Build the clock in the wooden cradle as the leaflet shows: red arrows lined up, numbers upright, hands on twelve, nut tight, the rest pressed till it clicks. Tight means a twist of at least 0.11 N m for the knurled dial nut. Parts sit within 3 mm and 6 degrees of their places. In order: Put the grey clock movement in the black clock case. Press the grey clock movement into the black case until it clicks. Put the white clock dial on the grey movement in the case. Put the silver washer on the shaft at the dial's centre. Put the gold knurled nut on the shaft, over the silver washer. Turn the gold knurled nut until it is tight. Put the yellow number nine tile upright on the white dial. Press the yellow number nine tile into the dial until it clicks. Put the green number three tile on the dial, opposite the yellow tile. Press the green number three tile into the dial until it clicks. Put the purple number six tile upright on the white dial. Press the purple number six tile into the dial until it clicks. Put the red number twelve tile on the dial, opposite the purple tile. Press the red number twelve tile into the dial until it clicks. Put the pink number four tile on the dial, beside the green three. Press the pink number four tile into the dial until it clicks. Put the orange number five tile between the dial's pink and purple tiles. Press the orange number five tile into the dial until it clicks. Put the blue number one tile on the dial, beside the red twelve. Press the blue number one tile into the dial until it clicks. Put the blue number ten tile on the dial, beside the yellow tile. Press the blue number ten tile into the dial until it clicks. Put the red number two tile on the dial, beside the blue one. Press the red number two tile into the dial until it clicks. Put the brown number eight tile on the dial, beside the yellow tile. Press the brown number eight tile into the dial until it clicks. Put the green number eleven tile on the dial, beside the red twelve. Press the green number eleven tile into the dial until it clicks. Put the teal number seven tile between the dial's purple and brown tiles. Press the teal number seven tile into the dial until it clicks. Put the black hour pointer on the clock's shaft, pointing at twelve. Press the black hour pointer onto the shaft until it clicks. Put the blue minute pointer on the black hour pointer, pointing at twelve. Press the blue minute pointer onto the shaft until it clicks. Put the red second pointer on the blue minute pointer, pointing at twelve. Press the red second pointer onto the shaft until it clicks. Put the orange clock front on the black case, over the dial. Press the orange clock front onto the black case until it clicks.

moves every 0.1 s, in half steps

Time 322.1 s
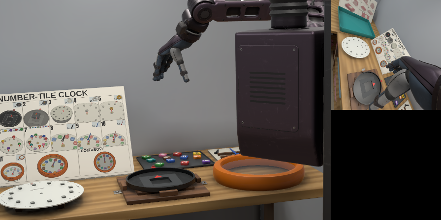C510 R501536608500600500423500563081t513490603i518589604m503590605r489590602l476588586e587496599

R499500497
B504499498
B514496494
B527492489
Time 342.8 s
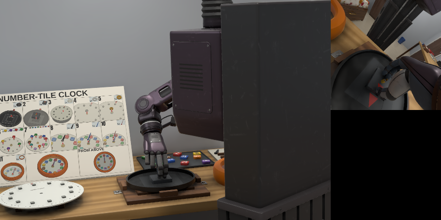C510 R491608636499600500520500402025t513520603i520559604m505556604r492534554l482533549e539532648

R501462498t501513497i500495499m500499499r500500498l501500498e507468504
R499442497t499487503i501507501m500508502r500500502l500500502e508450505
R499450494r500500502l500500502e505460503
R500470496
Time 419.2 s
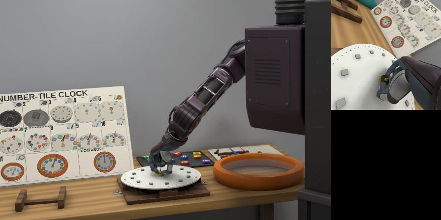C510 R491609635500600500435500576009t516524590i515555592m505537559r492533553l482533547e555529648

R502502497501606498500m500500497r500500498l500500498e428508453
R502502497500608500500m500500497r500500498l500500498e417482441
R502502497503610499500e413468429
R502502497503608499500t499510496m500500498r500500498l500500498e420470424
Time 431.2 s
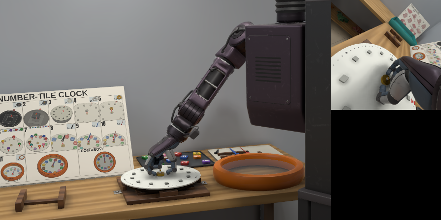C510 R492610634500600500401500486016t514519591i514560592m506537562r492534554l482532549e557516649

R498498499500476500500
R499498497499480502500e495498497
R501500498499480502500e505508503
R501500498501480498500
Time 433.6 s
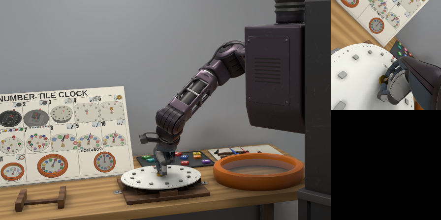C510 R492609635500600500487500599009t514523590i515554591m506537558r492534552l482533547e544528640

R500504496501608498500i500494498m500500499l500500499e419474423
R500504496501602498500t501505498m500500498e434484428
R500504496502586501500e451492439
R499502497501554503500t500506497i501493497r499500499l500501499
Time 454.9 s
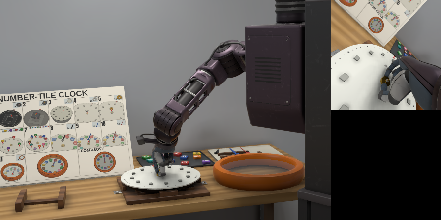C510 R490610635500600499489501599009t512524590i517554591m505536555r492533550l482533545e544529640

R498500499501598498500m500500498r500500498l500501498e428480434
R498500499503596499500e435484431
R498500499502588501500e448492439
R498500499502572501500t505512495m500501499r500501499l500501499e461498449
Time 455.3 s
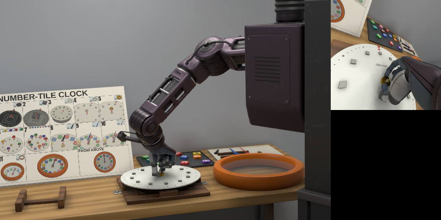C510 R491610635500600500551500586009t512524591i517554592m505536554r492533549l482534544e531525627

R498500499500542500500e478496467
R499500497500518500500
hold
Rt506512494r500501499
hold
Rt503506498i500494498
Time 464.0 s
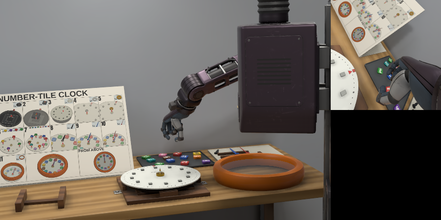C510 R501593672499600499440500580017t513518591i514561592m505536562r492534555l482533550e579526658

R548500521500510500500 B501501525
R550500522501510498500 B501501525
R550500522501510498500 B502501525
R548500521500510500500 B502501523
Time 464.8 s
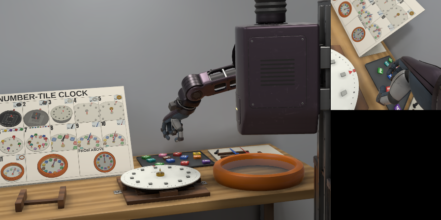C510 R501594671500600499440500580017t513518591i514561592m505536562r492534555l482533550e582534651

R542500519501508498500 B501501521
R540500518501508498500 B501501521
R539500517500508500500 B502501520
R537498516502508501500 B502501519
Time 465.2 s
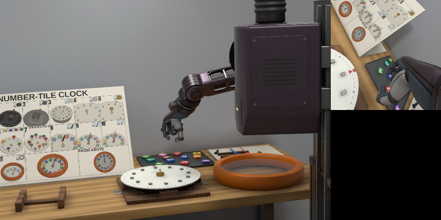C510 R501594671500600499440500580017t513518591i514561592m505536562r492534555l482533550e582535649

R537500516502508501500 B501501518
R535500515500508500500e527510484 B501501518
R534498514500508500500 B501501517
R531498515501506498500 B501501516
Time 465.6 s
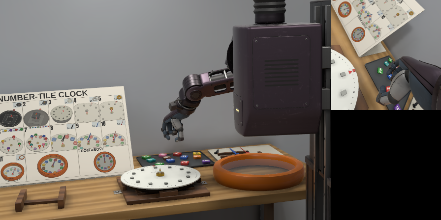C510 R501594671499600499440500580017t513518591i514561592m505536562r492534555l482533550e582536646

R528500513501506498500 B501501515
R529500511500506500500 B501501514
R526500512500506500500 B501501514
R524500510 B501500513
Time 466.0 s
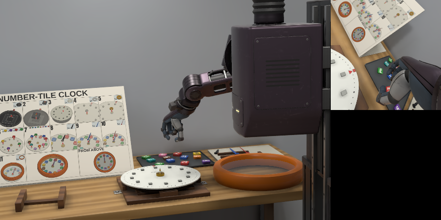C510 R501594671500600500440500580017t513518591i514561592m505536562r492534555l482533550e581536644

R522500509500504500500 B501500512
R521500508500504500500 B500501510
R518498509500504500500 B500501509
R517498506500504500500 B500500509
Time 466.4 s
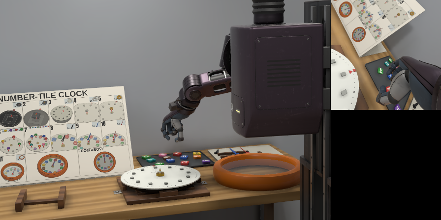C510 R501594671500600499440500580017t513518591i514561592m505536562r492534555l482533550e581535642

R515500507500504500500 B501500508
R511500505501504498500 B501500507
R510498504 B501501506
R509498501500502500500e509506494 B500500505
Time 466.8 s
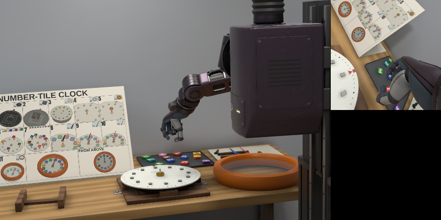C510 R501594671500600500440500580017t513518591i514561592m505536562r492534555l482533550e581534642

R506500501 B500500503
R504500500 B500500502
R502500501
hold
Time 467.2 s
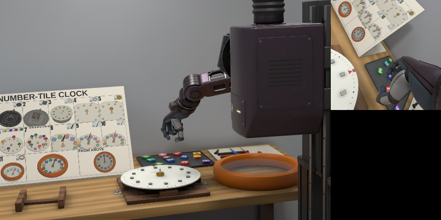C510 R501594672500600499440500580017t513518591i514561592m505536562r492534555l482533550e581535641

hold
hold
hold
Re500504500
R499498497e502508501
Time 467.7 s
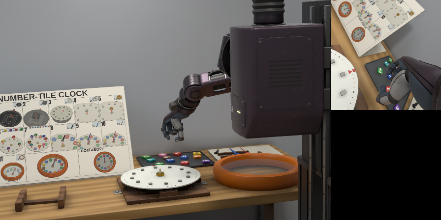C510 R501594671500600499440500580017t513518591i514561592m505536562r492534555l482533550e581535641

Re502514501
R498496499e502518501
Re502520501
Re502522501
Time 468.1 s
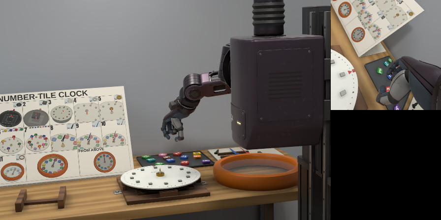C510 R501593671500600499440500580017t513518591i514561592m505536562r492534555l482533550e582539641

Re502524501
Re502526501
Re502528501
Re502528501
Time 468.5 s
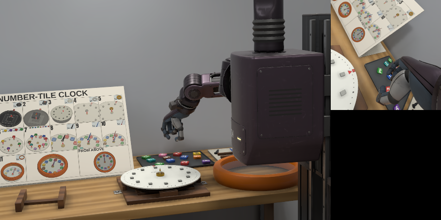C510 R501593672500600499440500580017t513518591i514561592m505536562r492534555l482533550e582544641

Re502528501
R499500497e499530502
Re499528502
R498500499
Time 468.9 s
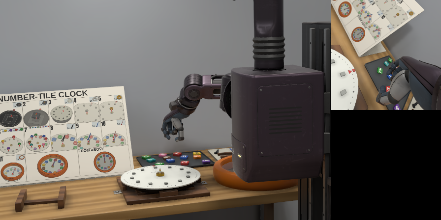C510 R501593671500600499440500580017t513518591i514561592m505536562r492534555l482533550e583550641

R497500498e496514502
Re496510502
hold
hold
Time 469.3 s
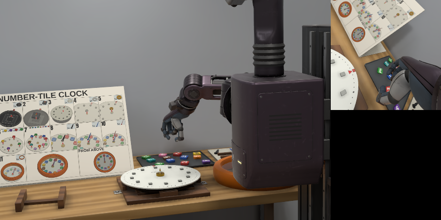C510 R501594671500600499440500580017t513518591i514561592m505536562r492534555l482533550e583552641

hold
hold
R501502506499508502500e500492500
R507502516499518502500e499478502
R514504530498536503500e494462506
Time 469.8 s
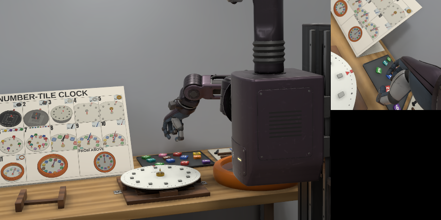C510 R502594673499600499445500583017t513518591i514561592m505536562r492534555l482533550e582550641

R521508542497550505500e489456507
R525508554499562506500e479450511
R526506556500568507500e471448512
R527508559500570507500e463448514
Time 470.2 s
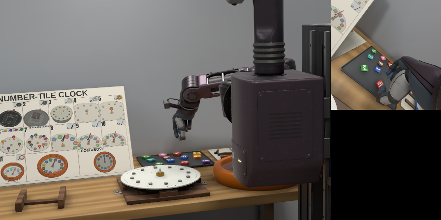C510 R507595684494600498483500599017t513518591i514561592m505536562r492534555l482533550e579540643

R528508560502570508500e455450515
R528508560502570508500e451452514
R528508558502570508500e444458514
R526510556505570508500e436466516
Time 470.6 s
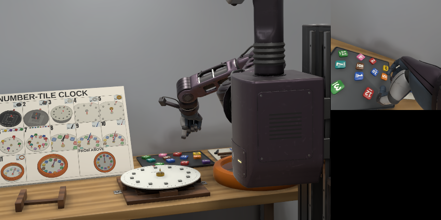C510 R513597697488599503532501595017t513518591i514561592m505536562r492534555l482533550e569530646

R525512554506570506500e431474516
R525518551507570507500e427492518
R521524549507570507500e426506517
R519532545508570505500e418518517
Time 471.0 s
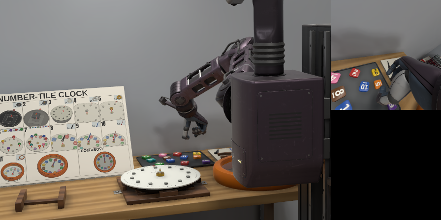C510 R517600707487598512569500572017t513518591i514561592m505536562r492534555l482533550e555527649

R518536539507568504500e417530516
R516542534508566503500e427554515
R514542527508558503500e438566513
R509532520507542500500
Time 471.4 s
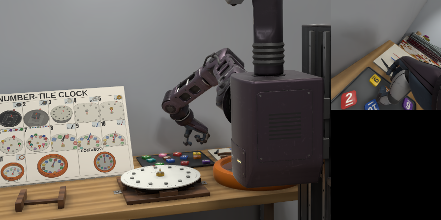C510 R521609716493597523596501527017t513518591i514561592m505536562r492534555l482533550e540536652

R507520511506528499500
R502508504503514499500
hold
hold
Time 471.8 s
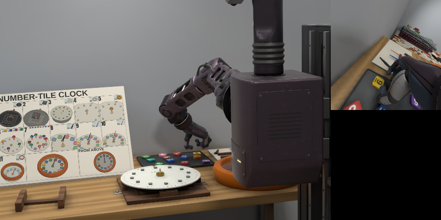C510 R522612718496597525599500514017t513518591i514561592m505536562r492534555l482533550e536542653

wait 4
R499498497
hold
hold
R499508502
R497518508500502500500
R496524510
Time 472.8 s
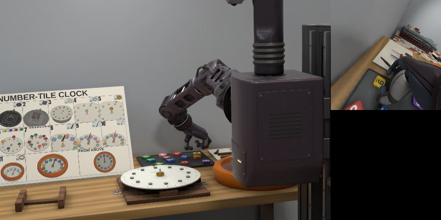C510 R522614719496597525599500514017t513518591i514561592m505536562r492534555l482533550e534544653

R496524510500502500500
R497516505
R496508500
R496502495
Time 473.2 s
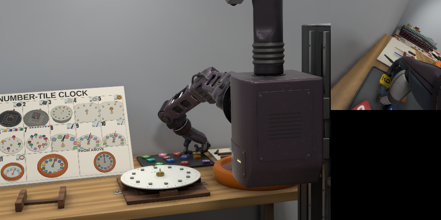C510 R522618721497597525599500513017t513518591i514561592m505536562r492534555l482533550e531548652

R494502494
R493504496
R492506497
hold
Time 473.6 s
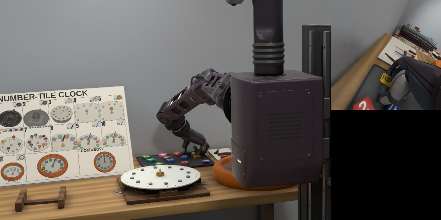C510 R520619721497597525599500513017t513518591i514560592m505536562r492534555l482533550e530550652

R498502496
hold
Ri500501500
hold
Rt501505500i501495500
hold
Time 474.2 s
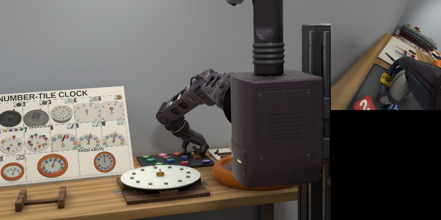C510 R520619720497597525599500513017t514519590i514560591m505536562r492534555l482533550e530550652

hold
Rt500501500i500499500
Rt500502499i501495498m500500499r500500499l501500499
Rt500508497i501490496m500500497r500500497l501500498
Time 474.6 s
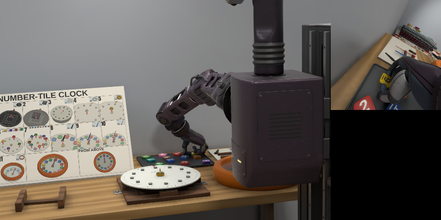C510 R520619720497597525599500513012t514522590i515556591m505536562r492534555l482533550e530550652

Rt501512495i502487494
Rm500500497l500500498
R498492496t501513494i502487494m500500497r499500498l500500498
R497478493502494501500r499500498
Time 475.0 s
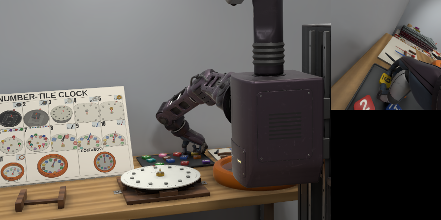C510 R520619720497597525599500513011t515523590i514556591m505536558r492534552l482533547e530550652

R496458488502480501500t501511495i502488495m500500497r500500498l501500498
R492438479500460500500t500507498i501492498r500500498
R487430468500442500500t500506498i501493498m500500497r500500498l500500498
R482434458499432502500t500508497i501492496r500500498
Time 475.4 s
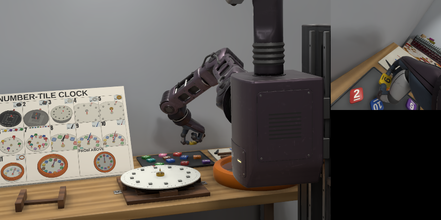C510 R518606716489596524590500544011t514522591i514556592m505536555r492534549l482533545e541535652

R474446448499428502500t501509496i502490495r500501498l500501498
R468460438498426499500t501510496i502489495m500501499
R462476429498426499500t501512495i502488494m500501499
R458490424499428502500t501513494i503487493r500501499l500501499
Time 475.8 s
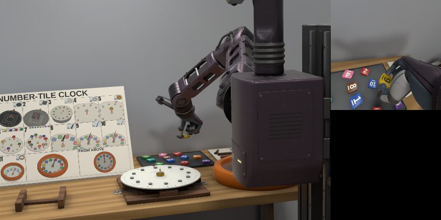C510 R511599703479597515556500583011t515522591i514556592m505537553r492535548l482534543e553520647

R456498420499426502500m500501499e539476482
R455500417498426499500e537484486
R454500419498426499500r499501500e529488488
R454500419499426502500
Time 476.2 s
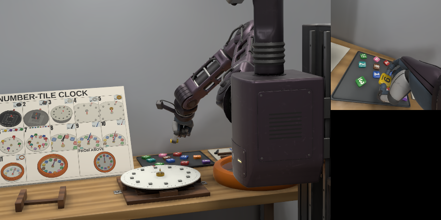C510 R502599688475597504513500599012t514523590i516556592m505538552r492535547l482535543e561515644

R454500419499426502500
R456500420500426500500
R453500421500426500500
R453500421499426502500
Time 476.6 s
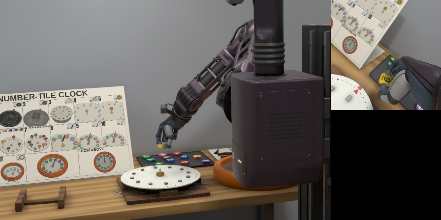C510 R492599669477597489455499589011t514523590i516556592m505538552r491536547l482535543e563514642

R453500421497428501500
R453500421498426499500
R451500420500426500500
R451500420499426502500
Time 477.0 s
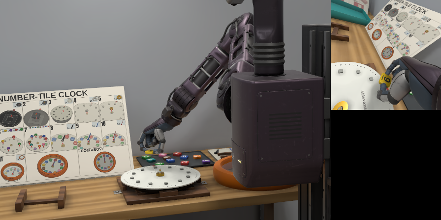C510 R483599652486597479416500554011t514523590i516556592m505538552r491536547l482535543e557510642

R451502420499426502500
R452508423500428500500
R455518425500430500500
R460524432498434499500
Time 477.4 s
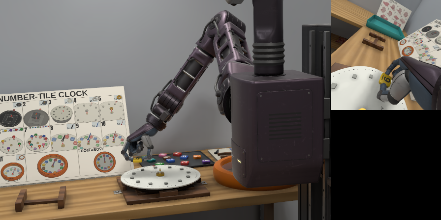C510 R474601637499597475400500505011t514523590i516556592m505538552r491536547l482535543e542508643

R467526447497446501500
R479522466499464502500
R490512482499480502500t502511496i500488495
R496504491t501507498i499492497
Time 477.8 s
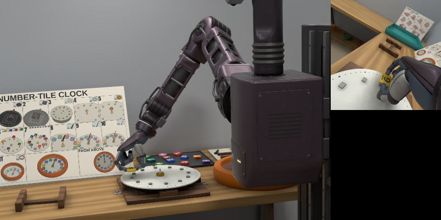C510 R470605631505596474402500482012t515523590i516556592m505538552r491536547l482535543e532512644

Rt501505498i499494497
hold
hold
R501506498506498499500
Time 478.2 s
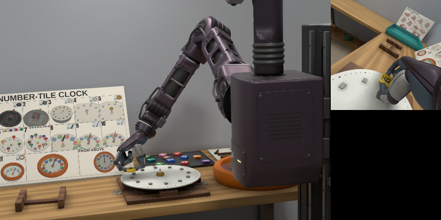C510 R470605630505596474402500482012t515522590i514556591m505538552r491536547l482535543e531512644

R501512498510498499500
R501520498511498497500
R501520498508498498500
R501518498506498499500
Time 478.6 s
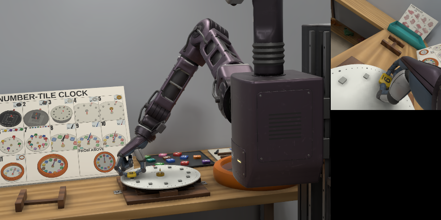C510 R470609631506598481402502480012t515522590i514556591m505538552r491536547l482535543e530513644

R501510498
R501504498
hold
hold
Rt500503499i501497499
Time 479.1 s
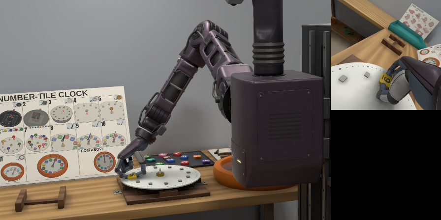C510 R471610631506598481402502480012t515522590i514556591m505538552r491536547l482535543e530514645

Rt501500500i500499500
Rt500498500i500502500
Rt499495500i499504500
hold
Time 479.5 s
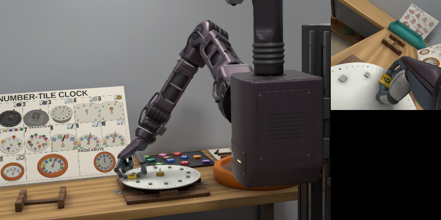C510 R471610631506598481402502480017t515519591i514559592m505538552r491536547l482535543e530514645

Rt499498500m500500501r500500501l500500501
Ri500501500m500499504l500499502
Rm500498506r500498505l501498503
R499494497t499500500m500499506r500499503l501499504
